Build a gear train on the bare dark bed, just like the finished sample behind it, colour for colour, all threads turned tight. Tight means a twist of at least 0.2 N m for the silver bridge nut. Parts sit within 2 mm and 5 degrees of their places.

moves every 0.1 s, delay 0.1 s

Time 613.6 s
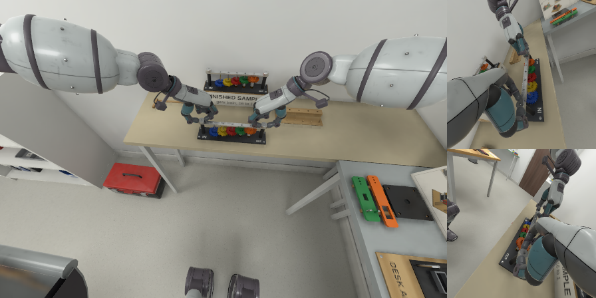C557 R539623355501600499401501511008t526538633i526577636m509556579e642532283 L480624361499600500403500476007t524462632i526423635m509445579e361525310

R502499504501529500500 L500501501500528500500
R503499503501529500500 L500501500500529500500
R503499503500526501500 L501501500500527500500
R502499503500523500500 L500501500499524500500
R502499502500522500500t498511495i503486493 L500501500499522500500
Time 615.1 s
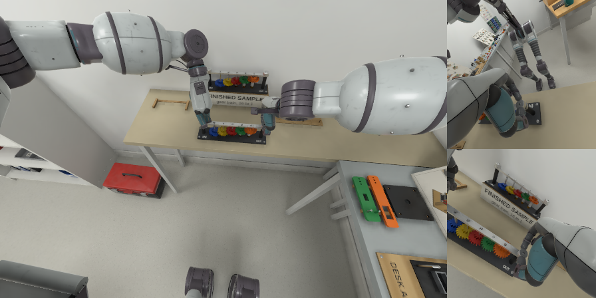C557 R541623354499600499524501597009t525537633i528576635m509556579e638534288 L481624360502600500489500599007t524462632i526423635m509445579e392539332

R501499499500555498500 L499502499501555502500e540486518
R500499499500549498500 L499502499501549502500
R500499499499529498500 L499502500501530502500
R500499499499510499500
hold
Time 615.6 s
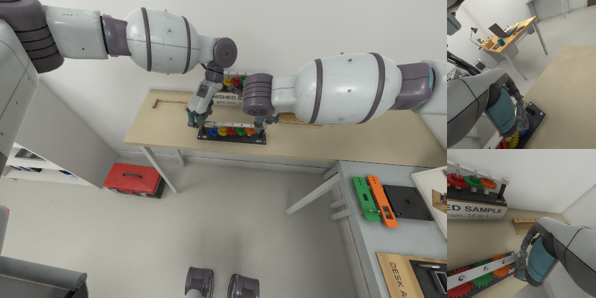C557 R541623354499600500578500562009t525536633i527575636m509556579e625541300 L481625359501600500552500585008t524462632i527424635m509445579e404535337

hold
Rt500509497i501492496 Lt501492497i501508496
R501499500500498500500t500502499i500498499 L499502501500498500500t500498499i500502499
R501499500500496500500t500499500i500501500 L500502501500496500500t500501500i500499500
R501499500500491500500 L500501501501491500500e497499499
R501500501500474501500t499499500i500501500e520488484 L500501501501474500500t500501500i500499500
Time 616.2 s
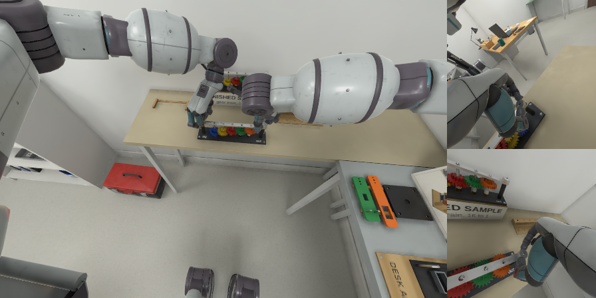C557 R541623354500600500576500565011t525535634i527576636m509556579e626541300 L481625359501600499549500587009t524463632i526422635m509445579e404535336

R501501501499455501500i500501500 L500501502500456500500t500502500e474505489
R502500501500445501500t499496500i500504500 L500501502500446500500t501504500i500497500
R501500501500443502500t499495500i499506499m500499505e542485457 L500499503500444499500t501505501i500496500e459505480
R501500501500446502500m500500507 L500500502500446499500t501503500
R500499501501449502500t500500499m500500507e526483468 L499499503500448498500t500500501i499498500m500501506e456500475
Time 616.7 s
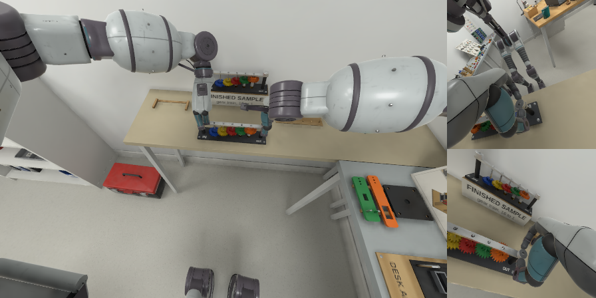C557 R541624355501600499506501600018t525530634i527581635m509555581e642532284 L481625360499600500472499596016t524468633i526419635m509445579e388538329

R499499500501455503500t500503499i499501500m500500507 L498500501500455498500m500500507
R498498500500461503500m500499506 L498498502500462498500m500500507
R499499501500466502500m500499505e501476496 L499499501500467498500t500499500m500500507e472498480
R499499501500469502500t500501500m500499503 L499500501501469498500m500501506
R499498502500473502500e488465509 L499500501501473498500m500500505
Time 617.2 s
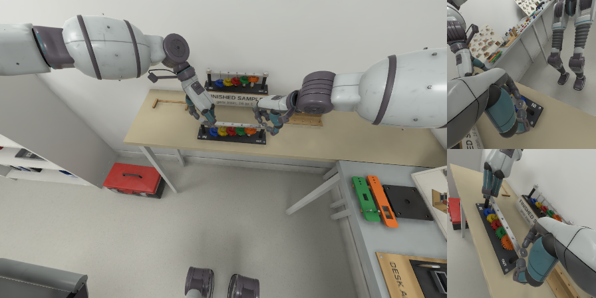C557 R540624355502600499436501576016t524533633i526583635m509554592e645521279 L481625361499600500413499550015t524467633i526417635m509446590e372536319

R499499502500477502500m500500501 L499500500501477498500
R499498503501479501500e495495505 L499499501501479499500
R499500501500480501500e505521499 L500499500500479499500m500500501e486491488
R500500500500480501500e510535495 L501498500500479499500
R501500501500478501500e508540496 L501499500501478499500
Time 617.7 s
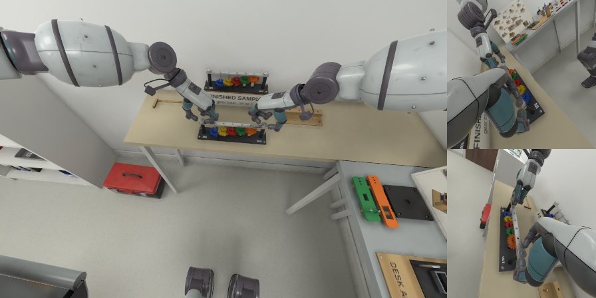C557 R540623355501600500412500547016t524533633i526583635m509554593e644521280 L480624361500600500401500513015t524467633i526417635m509445593e365532313

R500501500500476500500 L499501500501477500500
R498499501500475500500 L499499500501475500500
R498502500499474500500 L498501499500474499500
R499501500499474500500 L499500499500474499500
R499500500500475500500 L499499499500475499500
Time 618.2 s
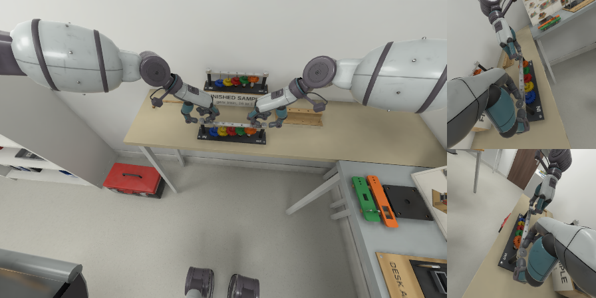C557 R540623355500600500400500508016t524533633i526583635m509554593e642536283 L480625361500600499404499473015t524467633i526417635m509445593e361526309

R499500500500476500500e486509516 L500499499501476500500
R499501501499475500500 L499500499501476500500
R499501501499475499500 L499500499501475500500
R499501501500472499500e479504521 L499500499500472500500
R500501500500468499500 L499500499500467500500
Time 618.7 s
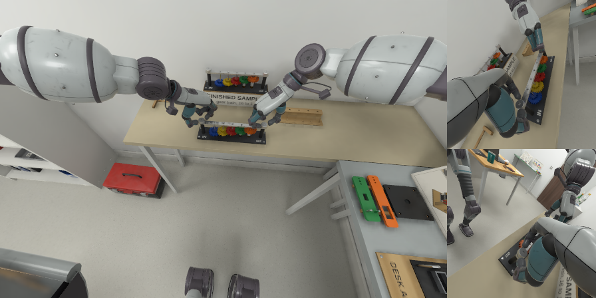C557 R539623355499600500407499464016t524533633i526583635m509554593e635541291 L479625360500600499425499434015t524467633i526417635m509445593e358530306

R500500500500465499500e472500526 L499500500501464500500
R500501499500460499500 L499501500501460500500e514515514
R499500500500454498500 L500500499501454501500
R499501500500449498500e459495530 L500500498501449501500e535513532
R500502499500446498500e459487529 L500502498500446501500
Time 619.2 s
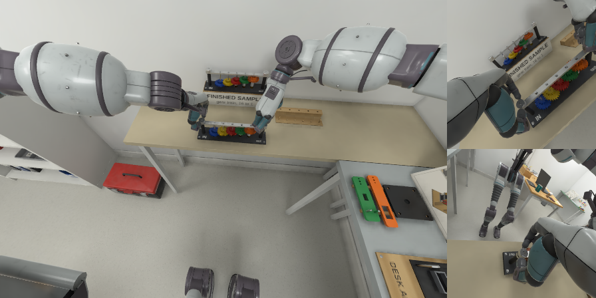C557 R539623355498600500454500411016t524533633i526583635m509554593e619542305 L479625360501600499487499401015t524467633i526417635m509445593e367538315

R501500499501444498500e462482525 L500500498500445501500e550514538
R501500499501444498500 L501500498499444502500
R501499499501456498500e477488513 L501499498499456503500e544515527
R501500500500477497500 L502500498499477503500
hold
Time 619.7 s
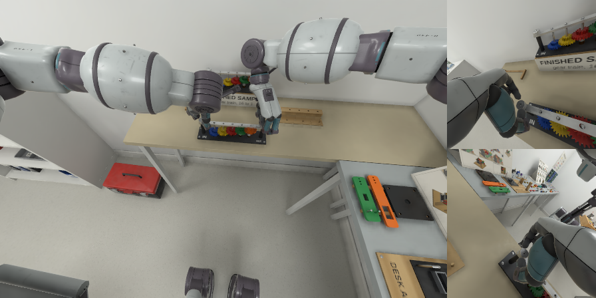C557 R539623354499600500540500408016t524533633i526583635m509554593e606535312 L479624360502600500569499427015t524467633i526417635m509445593e385545327

hold
hold
R500500500501500500500
Rt500501500i500499500 Lt500498500i500501500
R500500500500501500500t500505500i501495500 L500501500500501500500t500495500i501505500
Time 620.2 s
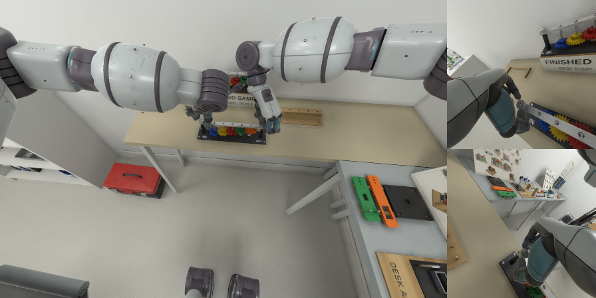C557 R539623354500600500540500408015t524533633i526583635m509554593e606535313 L479625359500600500569500428014t524466633i526417635m509445593e387545328

R500500500500502500500 L500500500500502500500
R500500500500503500500i501495500 L499500500500502500500i501505500
R500500500500503500500t500499500i500498500 L499500500500502500500t500503500i500502500
R500500500500503500500t500501499i500496499m500500499 L500500500500503500500t500498498i500504498m500500498
R500500501500507500500t501506497i501493496m500499496 L500500500500508500500t501492496i501508496m500501496
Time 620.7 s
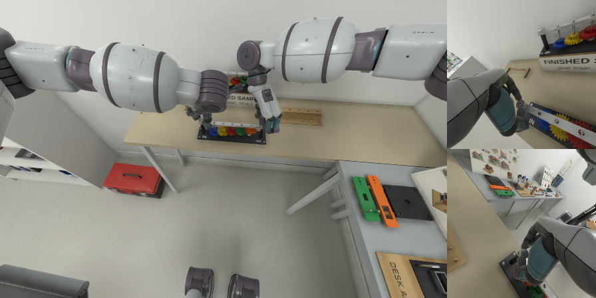C557 R539623354500600500536500407010t524536633i526578635m509554593e606535313 L479625360500600500567500425010t524465633i526422635m509445593e386545328

R499500501500525500500t501511496i502490495e510505495 L500500500500525500500t501489496i502510495e479489488
R499500502500544500500t501510496i502489495m500500496 L500500501500544500500t500495498i501506497m500500496
R499499503500554500500t501510496i502489495m500500496e529508482 L499500501500554500500t500495499i501506498m500500496e454483468
R500499503500555500500m500500496 L500500501500555500500t500494498i501508497m500500496
R500500503500553501500m500500496e537503474 L500500501500553499500t501493498i502509497m500500496e457487464
